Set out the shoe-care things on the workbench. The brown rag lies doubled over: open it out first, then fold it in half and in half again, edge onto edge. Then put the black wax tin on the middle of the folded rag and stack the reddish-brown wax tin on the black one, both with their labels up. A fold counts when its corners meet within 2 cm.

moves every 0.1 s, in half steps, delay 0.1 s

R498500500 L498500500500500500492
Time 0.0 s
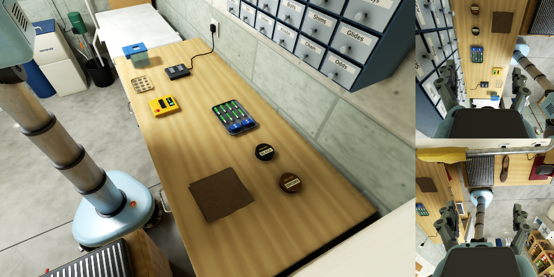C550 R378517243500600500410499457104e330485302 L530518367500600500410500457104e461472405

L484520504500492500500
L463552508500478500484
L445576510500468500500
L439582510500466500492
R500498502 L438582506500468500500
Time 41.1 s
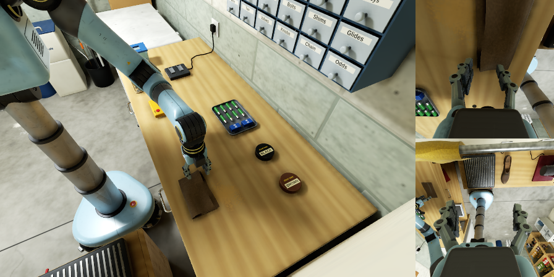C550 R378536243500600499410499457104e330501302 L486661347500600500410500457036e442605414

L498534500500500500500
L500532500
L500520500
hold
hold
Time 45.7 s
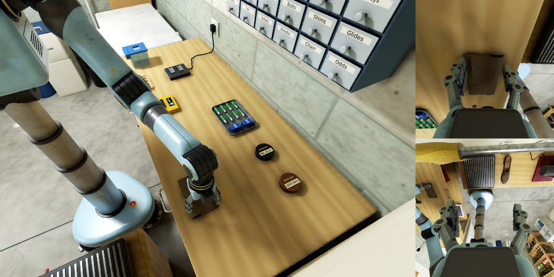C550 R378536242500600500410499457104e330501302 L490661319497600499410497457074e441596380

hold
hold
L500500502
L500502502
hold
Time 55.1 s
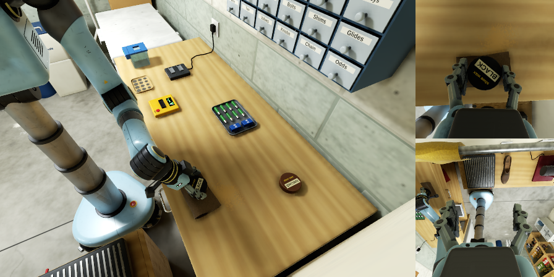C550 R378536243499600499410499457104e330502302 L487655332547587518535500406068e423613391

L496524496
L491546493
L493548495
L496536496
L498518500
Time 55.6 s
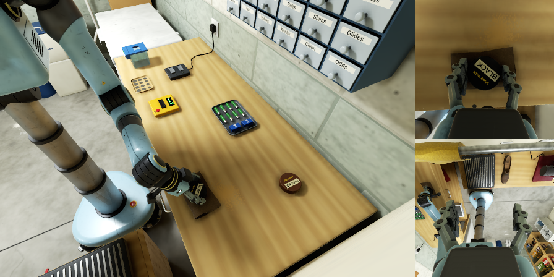C550 R378536242500600500410499457104e330502302 L486665331547586518535500406068e420613390

hold
hold
hold
hold
L500502502500500500515
hold
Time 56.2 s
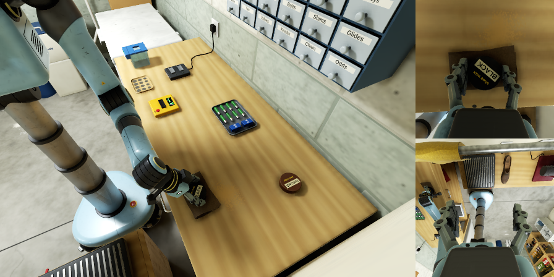C550 R378536243500600500410499457104e330502302 L486666331547586517535500406072e420614390

hold
hold
L498492500
L496476500
L496460498500500500503
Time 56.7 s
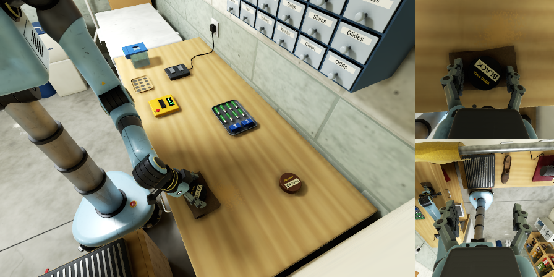C550 R378536243499600500410499457104e330502302 L486664331547586517535499406083e420614390

L496454498
L510454501500504500505
L547452507500514498500
L579448510500524496500
L594448512499528494500
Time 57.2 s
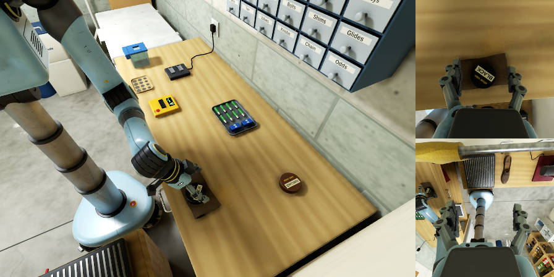C550 R378536242500600500410499457104e330502302 L494651332550586513526499404089e427611393

L594446512499528494504
L592446511499528494500
L590444511499528492500
L590446513499528492500
L590446513499528494505
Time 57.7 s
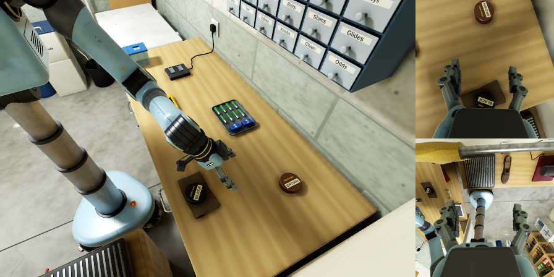C550 R378536242500600500410499457104e330501302 L519637335556583499500498400093e444602401

L592446513499528494500
L590446511499528494500
L590446511499528492500
L590446511499528492504
L590446513499528494500
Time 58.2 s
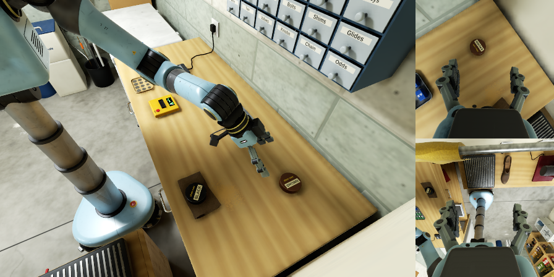C550 R378536243500600500410499457104e330502302 L543624337559579484475499403102e457590405

L590446511499528494500
L588446511499528492500
L573454508497524494500
L539474506
L510492503500504498500
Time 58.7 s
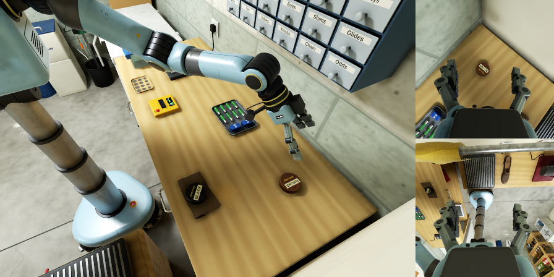C550 R378536243500600499410499457104e330501302 L563612340557577471455499411102e465576401

hold
hold
R500502500 L498502498
R500510500e500510500 L500510498e500510498
R498522500e500520500 L500522500e500524498
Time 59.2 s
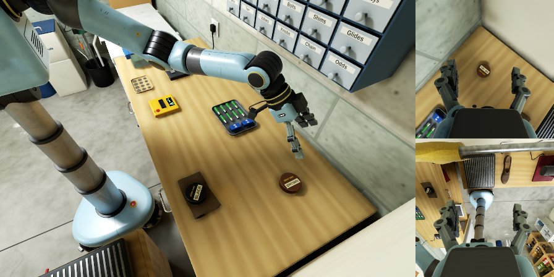C550 R378537242500600499410499457104e330502302 L563613340557576471455500411102e465577401

R498534502e498530502 L498536500e500538500
R498546502e498534502 L500546500e500544500
R500554500e500544500 L500556500e498550500
R500552500e502548498 L500552500e500550500
R500550500e502548498 L498548500e500548502
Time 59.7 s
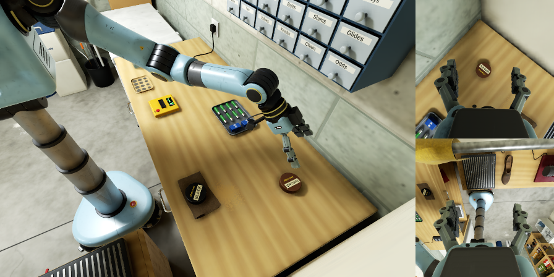C550 R378550242499600500410499457104e330513302 L563626340557577471455500411102e464589401

R498548502e502548498 L498546502e500546502
R498544502e502546498 L498546502e500546502
R498546500500500500500e502546498 L500544500e500546500
R500548500e502548496 L500544500e500546500
R500552498e502548496 L500544500e502546502
